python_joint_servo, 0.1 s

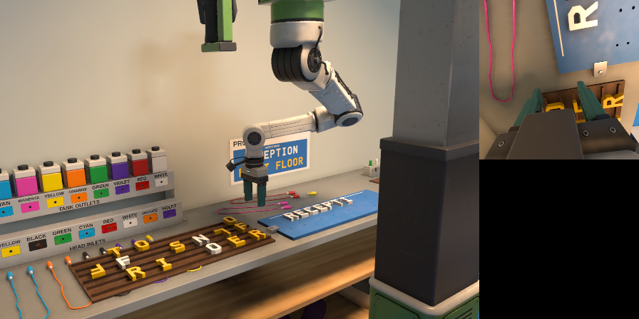R joints 77 66 -122 126 -129 81 -32, 571 -24 937, 0 0 -100, -100 -2 0, 64. Torso joints 605. Base. Camera -553 778 1406, 81 -54 -23, -56 -83 -2
arm.servo_j([1.346, 1.154, -2.134, 2.193, -2.245, 1.413, -0.565])
arm.gripper.move(0.064)
torso.move(0.605)
base.move(0.000, 0.000, 0.000)

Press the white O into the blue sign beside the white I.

arm.servo_j([1.198, 1.034, -2.092, 2.199, -2.302, 1.528, -0.425])
